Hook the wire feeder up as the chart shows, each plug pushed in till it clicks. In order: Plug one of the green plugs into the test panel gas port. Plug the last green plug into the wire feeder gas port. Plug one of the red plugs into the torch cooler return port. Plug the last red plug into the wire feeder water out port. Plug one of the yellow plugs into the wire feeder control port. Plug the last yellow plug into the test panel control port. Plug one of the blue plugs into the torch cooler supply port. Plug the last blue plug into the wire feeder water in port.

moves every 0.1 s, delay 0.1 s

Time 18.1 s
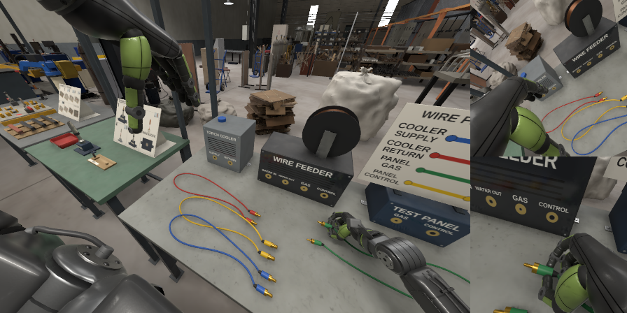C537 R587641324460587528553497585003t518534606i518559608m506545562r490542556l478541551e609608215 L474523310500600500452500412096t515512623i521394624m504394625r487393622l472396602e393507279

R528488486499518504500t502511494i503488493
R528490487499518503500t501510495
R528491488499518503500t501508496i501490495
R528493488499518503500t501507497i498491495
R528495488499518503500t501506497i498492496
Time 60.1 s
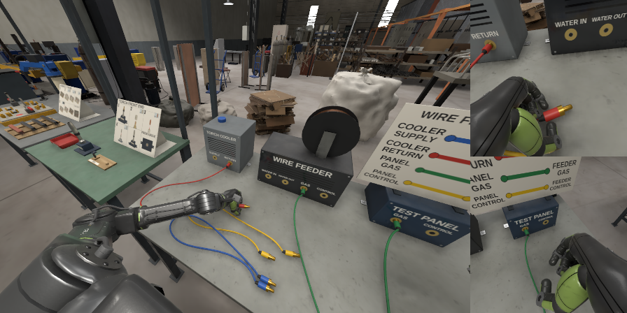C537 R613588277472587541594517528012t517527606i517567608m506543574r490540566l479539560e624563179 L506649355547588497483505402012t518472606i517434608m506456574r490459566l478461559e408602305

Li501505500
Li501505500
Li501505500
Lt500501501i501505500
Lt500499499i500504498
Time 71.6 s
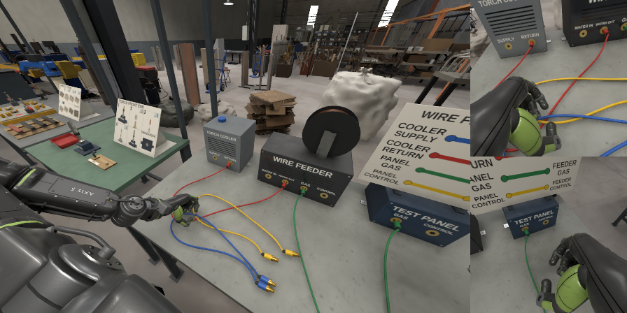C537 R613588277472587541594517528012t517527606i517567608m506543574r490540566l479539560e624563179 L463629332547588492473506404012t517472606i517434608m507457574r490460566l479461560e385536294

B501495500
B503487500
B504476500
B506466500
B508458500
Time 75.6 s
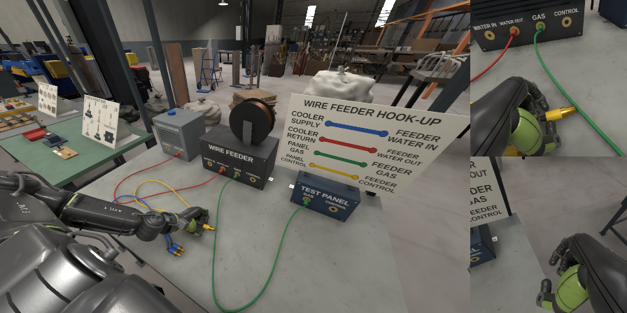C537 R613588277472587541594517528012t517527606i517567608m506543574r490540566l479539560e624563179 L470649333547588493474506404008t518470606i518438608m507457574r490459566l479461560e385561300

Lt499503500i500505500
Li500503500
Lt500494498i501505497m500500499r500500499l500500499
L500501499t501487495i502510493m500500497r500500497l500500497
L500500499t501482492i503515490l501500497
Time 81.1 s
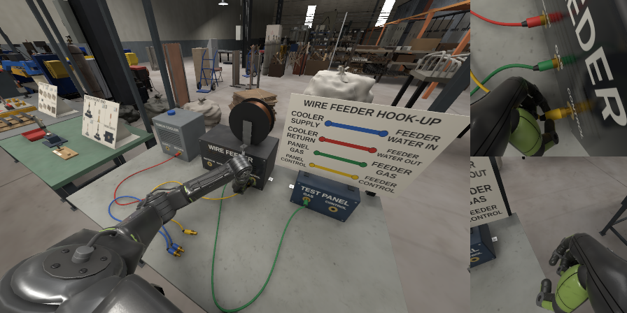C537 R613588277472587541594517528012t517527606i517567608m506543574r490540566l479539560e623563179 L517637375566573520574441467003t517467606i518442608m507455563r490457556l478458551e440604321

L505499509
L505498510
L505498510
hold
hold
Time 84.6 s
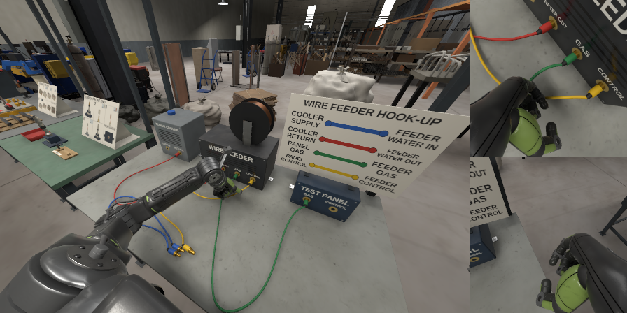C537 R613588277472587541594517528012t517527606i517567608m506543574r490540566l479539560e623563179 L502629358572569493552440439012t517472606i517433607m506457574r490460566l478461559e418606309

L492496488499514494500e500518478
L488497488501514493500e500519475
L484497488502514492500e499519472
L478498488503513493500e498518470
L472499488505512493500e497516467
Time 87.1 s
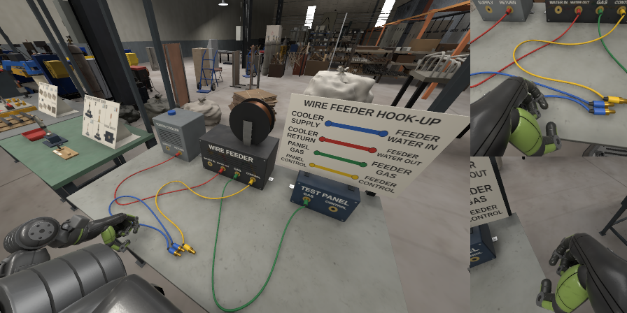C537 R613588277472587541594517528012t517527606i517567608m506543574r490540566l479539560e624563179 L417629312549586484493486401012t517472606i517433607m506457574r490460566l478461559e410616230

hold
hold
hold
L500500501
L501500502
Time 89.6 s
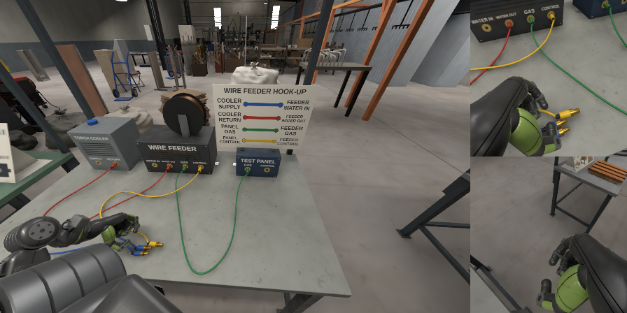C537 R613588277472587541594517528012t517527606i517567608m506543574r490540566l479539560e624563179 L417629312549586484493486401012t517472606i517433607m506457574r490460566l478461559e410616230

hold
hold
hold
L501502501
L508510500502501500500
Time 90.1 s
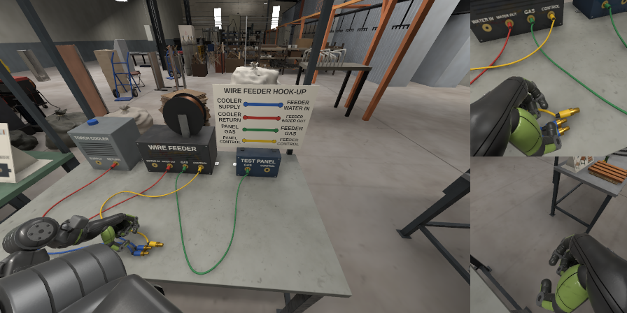C537 R613588277472587541594517528012t517527606i517567608m506543574r490540566l479539560e624563179 L417629312549586485493486401012t517472606i517433607m506457574r490460566l478461559e410616230

L515519499504502501500
L517523498506502501500
L515523498507502501500
L512521499507503501500
L508518499506503502500
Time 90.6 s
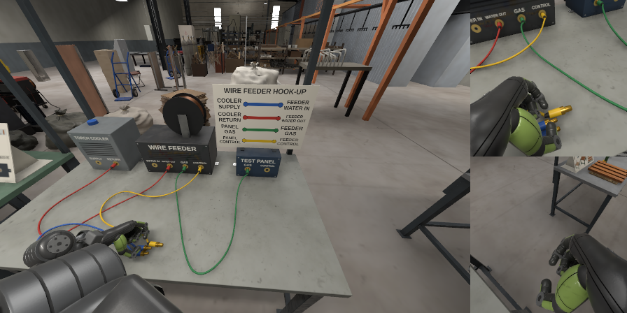C537 R613588277472587541594517528012t517527606i517567608m506543574r490540566l479539560e624563179 L423639311548587490490494401012t517472606i517433607m506457574r490460566l478461559e420620225

L504514500
L502509501501500500500
L501505501
L502502500
L506502499i500499502
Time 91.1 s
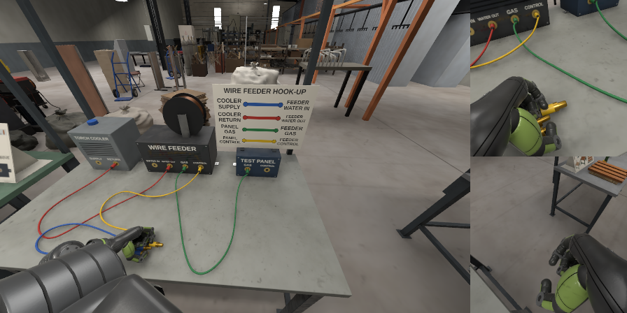C537 R613588277472587541594517528012t517527606i517567608m506543574r490540566l479539560e624563179 L426646312547588495488500401012t517472606i518435606m506457574r490460566l478461559e426621223

L511501499
L515501499i499498503
L517502499e506499494
L515502499e501496492
L511501498i499497503e499495493
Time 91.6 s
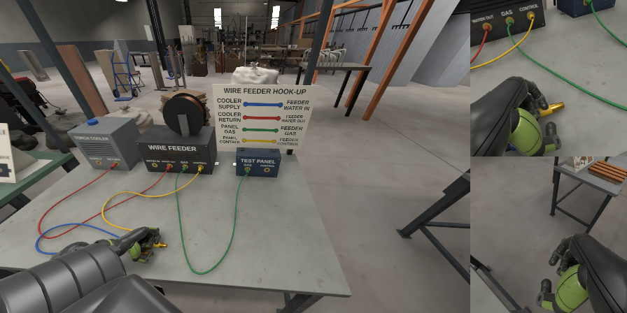C537 R613588277472587541594517528012t517527606i517567608m506543574r490540566l479539560e624563179 L432645311546588495488501401011t517472606i518435607m506457574r490460566l478461559e429621221

L506497499e498496496
L502493501
L495488504501500500500
L489485506502500500500i500501499
L485487509503500499500
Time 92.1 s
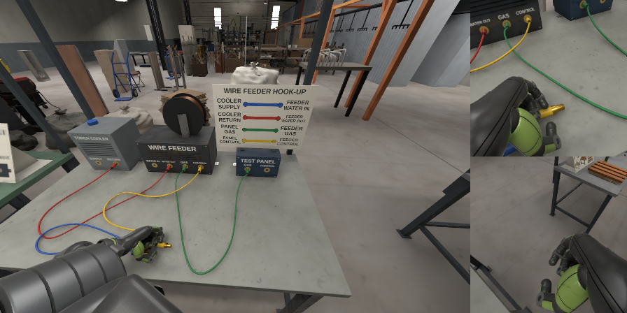C537 R613588277472587541594517528012t517527606i517567608m506543574r490540566l479539560e624563179 L434642311546588495488501401013t517472606i517432610m506457574r490460566l478461559e427619220

L482491511i500501499
L480495512502500500500i500501499
L481497512
L489498508
L497500503
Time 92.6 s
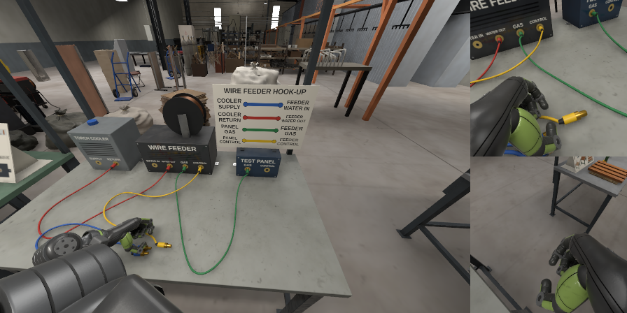C537 R613588277472587541594517528012t517527606i517567608m506543574r490540566l479539560e624563179 L425638316547588499488505401012t517472607i517434608m506457574r490460566l478461559e419619225

hold
hold
L512508499
L523517497500501500500
L523519497
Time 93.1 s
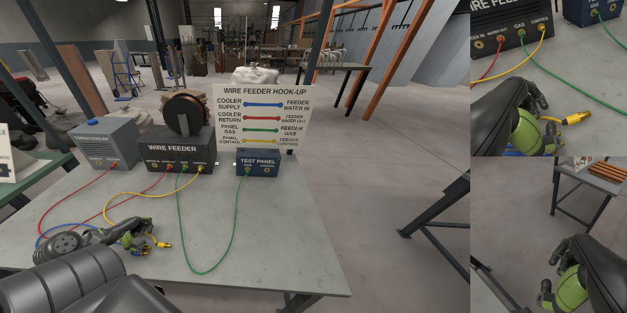C537 R613588277472587541594517528012t517527606i517567608m506543574r490540566l479539560e624563179 L426639317547588499488505401012t517472607i517434608m506457574r490460566l478461559e420619225

L516518498e512502493
L509516500e503498493
L503513500e498496495
hold
hold
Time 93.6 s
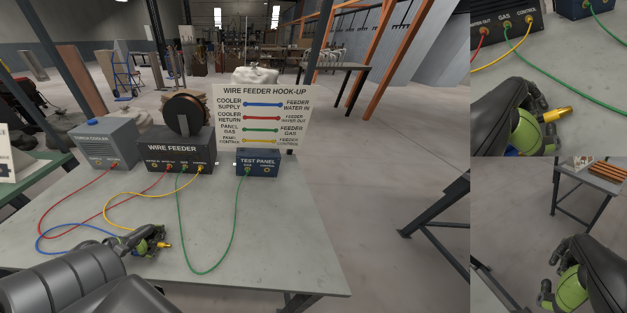C537 R613588277472587541594517528012t517527606i517567608m506543574r490540566l479539560e624563179 L433649315547588498487505401012t517472607i517434608m506457574r490460566l478461559e425619221

L500501501
hold
Lt500496500i501505500
hold
Lt500496500i501505500
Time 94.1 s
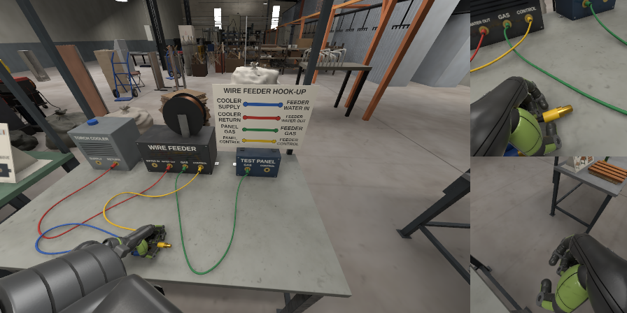C537 R613588277472587541594517528012t517527606i517567608m506543574r490540566l479539560e624563179 L433649316547588498487505401011t518471606i518435608m506457574r490460566l478461559e425619221

Lt499500500i500505500
Lt499503500i500505500
L500501500500500499500t500501500i500501500
Lt500493497i501506496m500500499r500500499l500499499
Lt501486495i502512493m500500497r500500497l501499497
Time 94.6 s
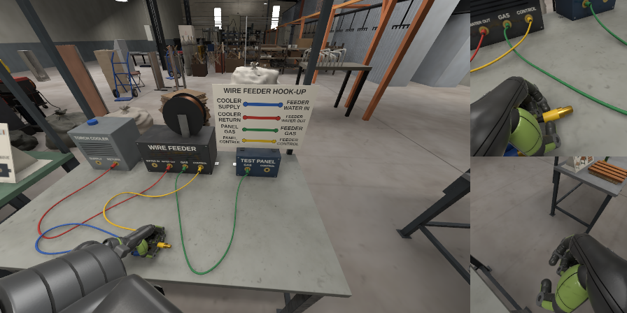C537 R613588277472587541594517528012t517527606i517567608m506543574r490540566l479539560e624563179 L433649316547588499487505401006t518470606i518441608m506457574r490460566l478461559e425619221

L500500501t502483492i504516491
L501494502t502483492m500500497r500500497l501499497e491495499
L505486504499498499500m500500497r500500497e482489497
L515480510498493498500t501487494i503513493m500500497r500500497l500500498e481489499
L526478515496489497500t501492496i502509495m500500497r500500497l500500498e483493504
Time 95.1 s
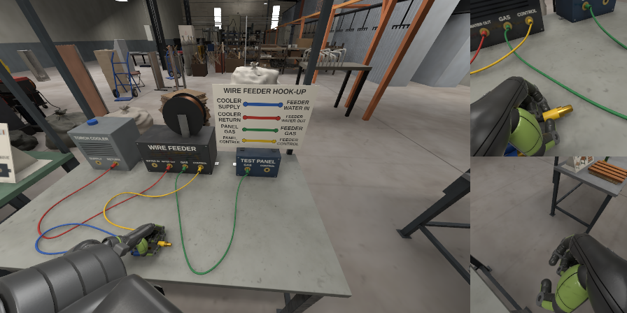C537 R613588277472587541594517528012t517527606i517567608m506543574r490540566l479539560e624563179 L435646316548588499488505401002t518467606i518443608m507456570r490460562l479460555e421617220

L535480520495486495500m500500497r500500497l500500498e484499513
L542483523495485495500t501490495i502511494m500500497r500499497l500499498e485505523
L545485525495485495500t501488494i503513493m500500497l500499498e497516533
L546487526495485495500t501486493i503514492m500499498r500499498e516526540
L546490526495485495500t501484492i503515491m500499498l500499499e520527546
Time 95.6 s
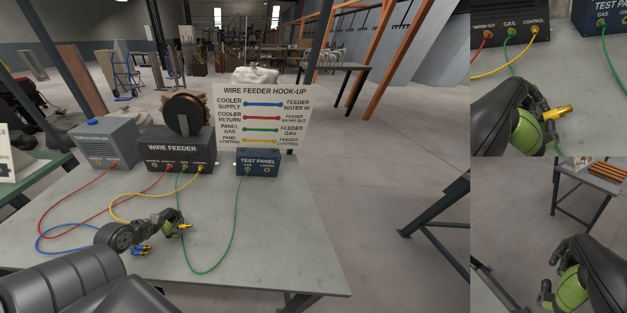C537 R613588277472587541594517528012t517527606i517567608m506543574r490540566l479539560e624563179 L455636326554584503513495401003t518467606i518442608m507456565r490459558l478459552e415619230

L546492526495486495500t502483490i504517489m500499499r499499499e527526548
L545493526495486495500e532522550
L546494526495486496500r500499499e532516550
L546496526494485496500r500499499e530510551
L545497526494485495500e531506550
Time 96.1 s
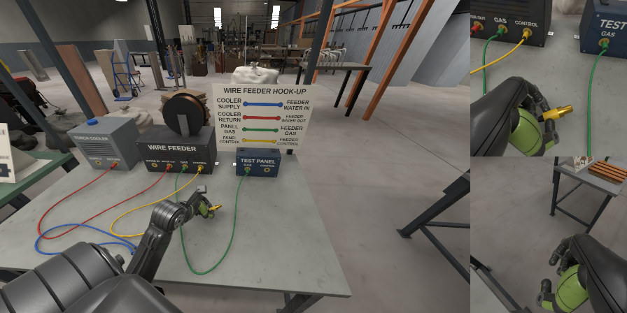C537 R613588277472587541594517528012t517527606i517567608m506543574r490540566l479539560e623563179 L481632340559580511538484409003t518467606i518442608m507455563r490458556l478458551e430632256

L545497526495485495500e534502546
L545498525495485495500e533498545
L545499525494484495500e529492546
L543501525494484495500e527488545
L540501525494484494500e526485541
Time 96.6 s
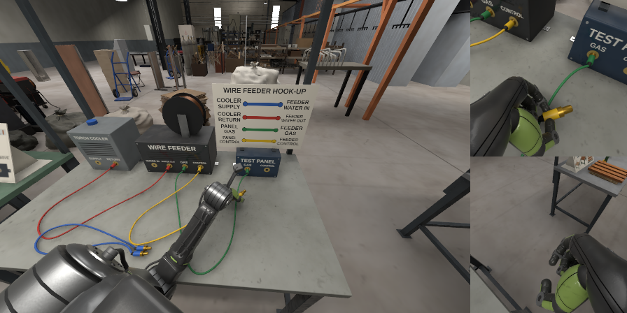C537 R613588277472587541594517528012t517527606i517567608m506543574r490540566l479539560e623563179 L506632355562576520561470427003t518467606i518442608m507455563r490457556l478458551e448632282

L537502523494484494500e526483538
L534503522494484494500e526482533
L531503521494483494500e527481528
L527503520494483495500e529481522
L524504520494484495500e533483514
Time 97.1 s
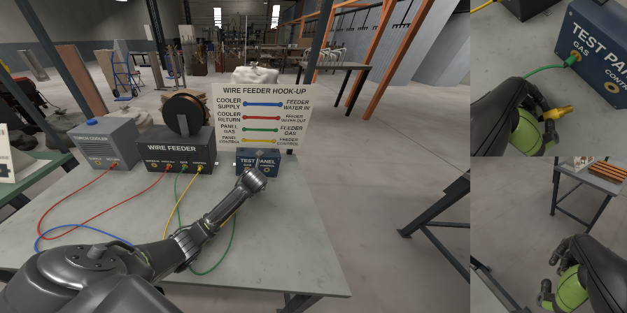C537 R613588277472587541594517528012t517527606i517567608m506543574r490540566l479539560e623563179 L527633368561573531577455454003t518467606i518442608m507455563r490457556l478458551e462622301

L521505519494484494500e534485508
L518505518494484494500e532484507
L514505517495484495500
L510505517495485495500
L506504518497491497500
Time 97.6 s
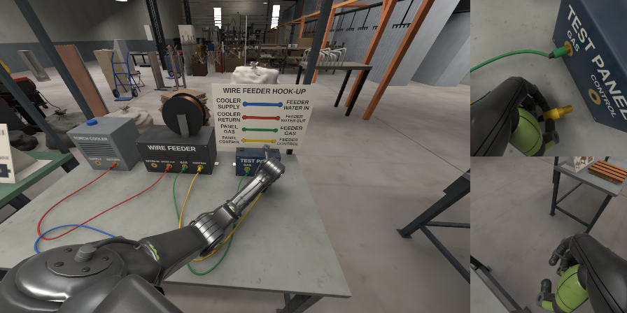C537 R613588277472587541594517528012t517527606i517567608m506543574r490540566l479539560e623563179 L539637379557571541581444485003t518467606i518442608m507455563r490457556l478458551e480613307

L503502517499497499500
L500500510
Lt502485492i503515491
Lt501490495i502511494m500499499r500499499
Lt501493497i502508496
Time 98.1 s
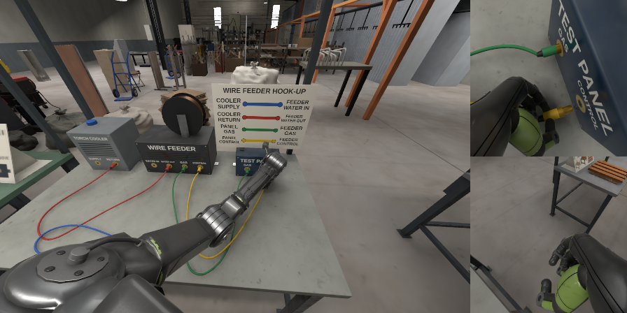C538 R613588277472587541594517528012t517527606i517567608m506543574r490540566l479539560e623563178 L541639386555571544581441494003t518467606i518442608m507455563r490457556l478458551e485608310

hold
Li502509495
Lm500501500
L497499499
hold
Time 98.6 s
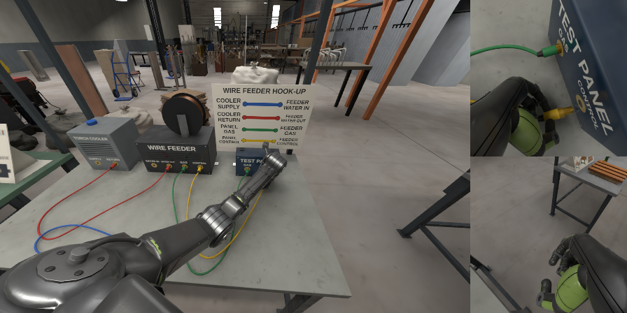C537 R613588277472587541594518528012t517527606i517567608m506543574r490540566l479539560e623563178 L541639386555571544581441494004t518467607i519442609m507454562r490457555l478458551e484608310

hold
hold
L500498506498497500500e503489509
L500496512496495500500e505480516
L498496511497496500500t501491496e504483513
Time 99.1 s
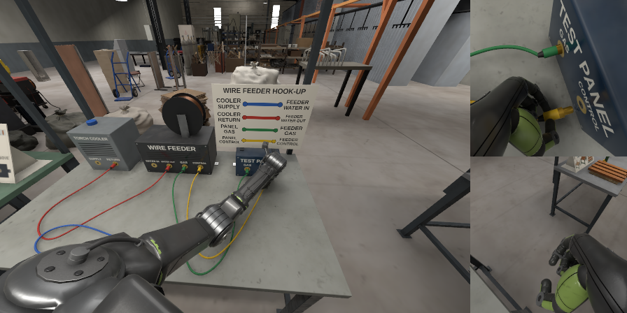C537 R613588277472587541594517528012t517527606i517567608m506543574r490540566l479539560e623563179 L541639387554572544581441496003t518467607i519442609m507455562r490457555l478458551e485606311

L498498507t502492496
L499498506
L499498506
hold
L498498503t502491495i501510494
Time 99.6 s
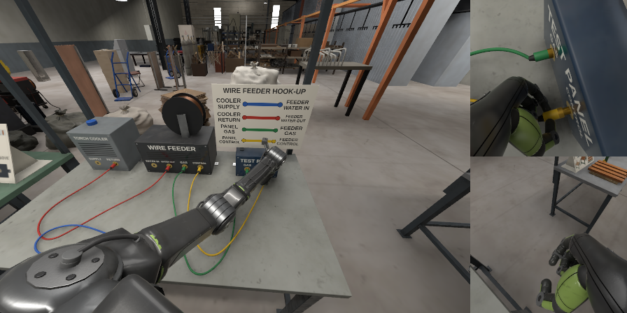C537 R613588277472587541594517528012t517527606i517567608m506543574r490540566l479539560e623563179 L541638392553573543581441500003t517467607i519442608m507455562r490457555l478458551e486601315

Lt502489494i502512493
Lt503487493i503513492
Lt503485492i503516490
L498499506t503483491i503517489
L498499510
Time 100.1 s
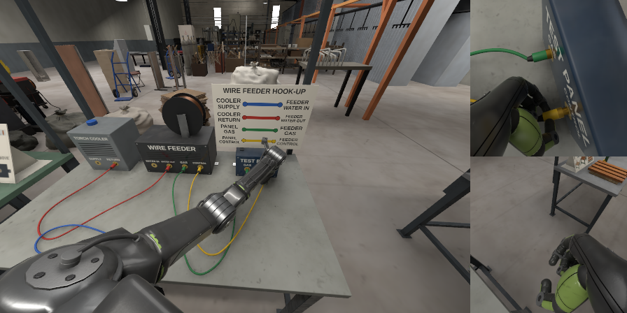C537 R613588277472587541594518528012t517527606i517567608m506543574r490540566l479539560e623563179 L541638392553573543581441500003t517467606i518442608m507455562r490457555l478458551e486600315

L498499512
L498499513i504516490
L498499512
L498499510
hold
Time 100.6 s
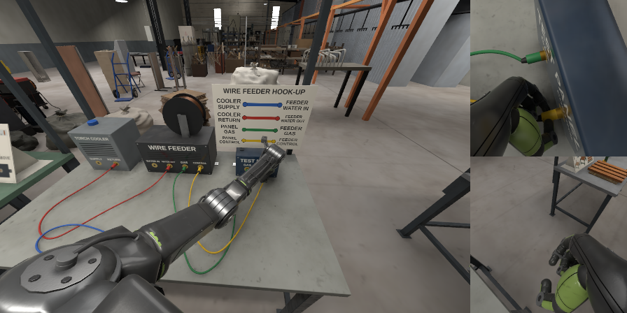C537 R613588277472587541594517528012t517527606i517567608m506543574r490540566l479539560e623563180 L541638396553573543581441500003t515466606i518442608m507455562r490457555l478458551e488597318

hold
L498499506t504485493i503515492m500500501r500501501
L498499504t503493497i501506496m500501505r500503503l501502503
L499499502t502503499i499496499m500500508r500503506l501502506
L498498500t502506501i499492500m500501510r500502509l501502507
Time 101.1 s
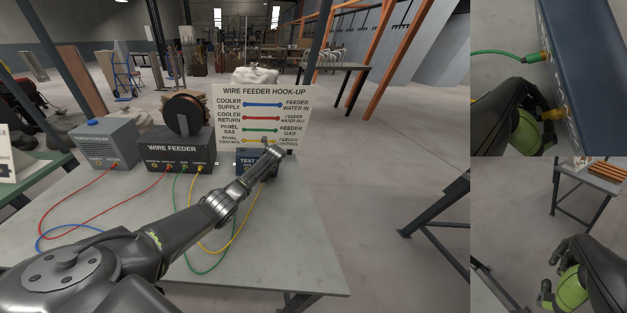C537 R613588277472587541594517528012t517527606i517567608m506543574r490540566l479539560e623563180 L541638396553573543581441500003t515466606i518442608m507456564r490458557l478459552e488597318

L495496497500501500500t502507502i499492501m500502505
L492493492501503501500t501504501m500501503r500499505l500501503
L491488480503509502500t500501500i500499500m500499502
L490485469504514503500
L491487463504516504500
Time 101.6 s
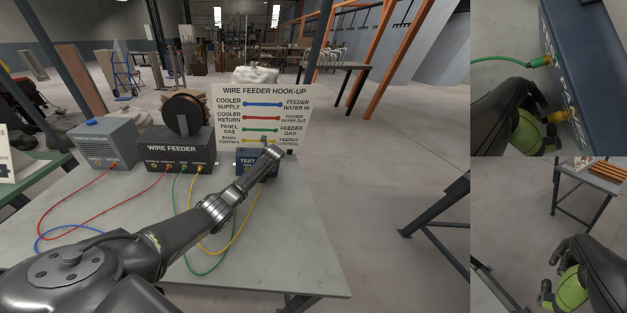C538 R613588276472587541594518528012t517527606i517567608m506543574r490540566l479539560e623563178 L538635391554573542582443494013t518473607i517433608m507457573r490460566l479461559e483603314

L494488462504517505500t500499500e477521490
L495490462505517505500e475516494
L496492463505517504500e471510499
L497493463505518504500e469503505
L498494464504518505500e473501505
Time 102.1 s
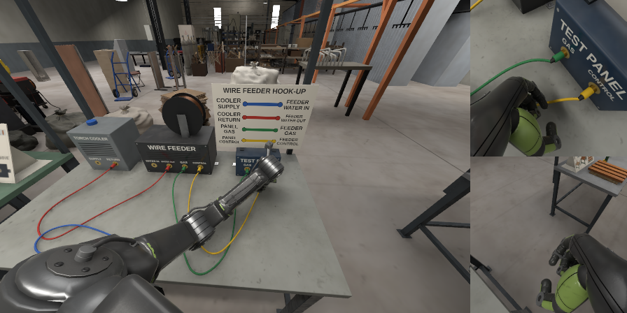C537 R613588277472587541594518528012t517527606i517567608m506543574r490540566l479539560e623563179 L535629370559574531579452463012t517472607i517433608m507456574r490459567l479461560e469614310

L498495464504518505500e481503500
L499495465505518504500e484505497
L500496466505517504500e486504497
L500497467504517505500
L500497470504517505500
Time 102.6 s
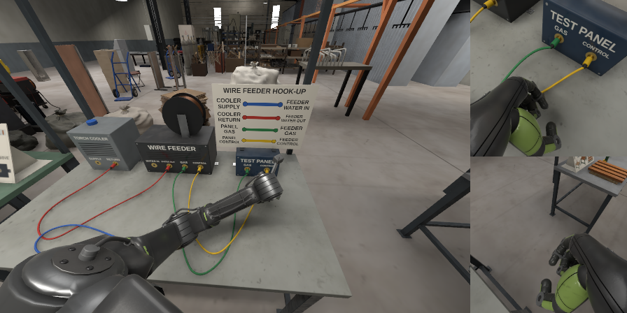C537 R613588277472587541594518528012t517527606i517567608m506543574r490540566l479539560e623563179 L535627350561577518566464434012t517472607i517433608m507456574r490459567l479461560e457616311

L500498471505518504500
L500499472505518504500
L501500474505517505500
L501501477505517505500
L501502480504517504500e490496504
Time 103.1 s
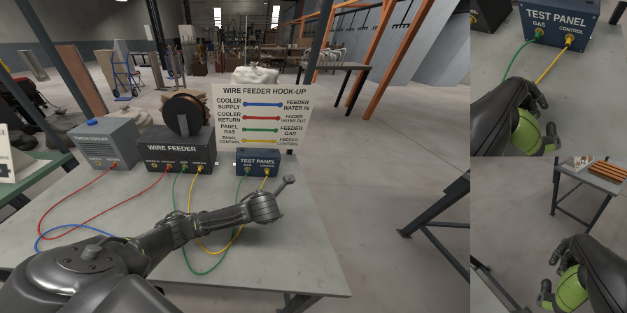C537 R613588277472587541594518528012t517527606i517567608m506543574r490540566l479539560e623563179 L536626334557582506543476413012t517472607i517434608m507456574r490459567l479461560e452617310

L501505485504517504500e488495506
L500506490505516504500
L499503495503510502500
L499500498
hold
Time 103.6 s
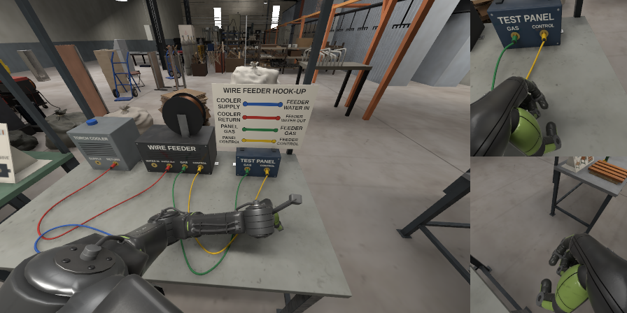C537 R613588277472587541594518528012t517527606i517567608m506543574r490540566l479539560e623563179 L536629327551586498518486403012t517472607i517434608m507456574r490459567l479461560e447614312

hold
hold
B498503499
B494508498
L497499500500500500500 B489514497
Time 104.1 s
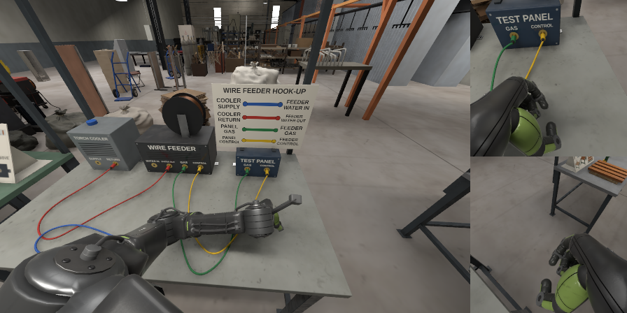C537 R613588277472587541594518528012t517527606i517567608m506543574r490540566l479539560e622563179 L536629327551586497518486403012t517472607i517434608m507456574r490459567l479461560e446615312

B484520495
L496498499 B479526494
B476531493
B473536491
B469540490
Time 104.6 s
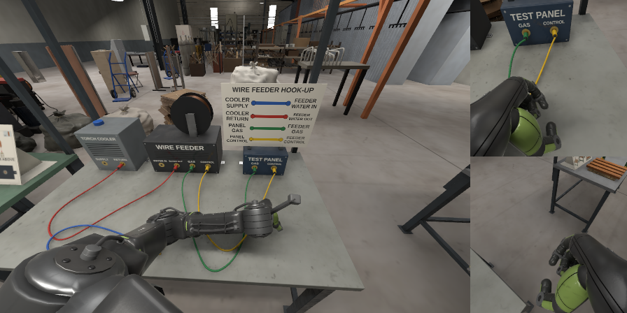C537 R612588277472587541594517528012t517527606i517567608m506543574r490540566l479539560e623563179 L536629327551586497518486403012t517472607i517434608m507456574r490459567l479461560e445614312

B466544489
B464547489
B461550488
B459552487
B458554487
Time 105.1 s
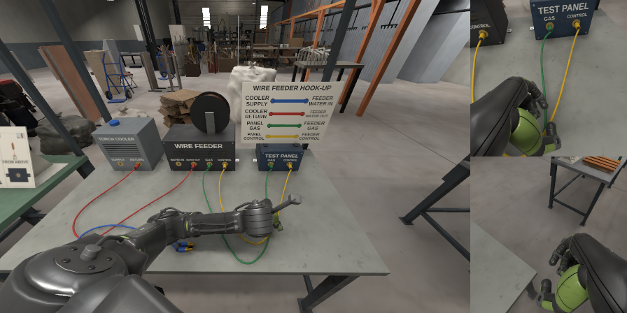C537 R612588277472587541594518528012t517527606i517567608m506543574r490540566l479539560e623563179 L536629327551586497518486403012t517472607i517434608m507456574r490459567l479461560e446614312

B458556487
B457556486
B457556486
B458555487
B459553487
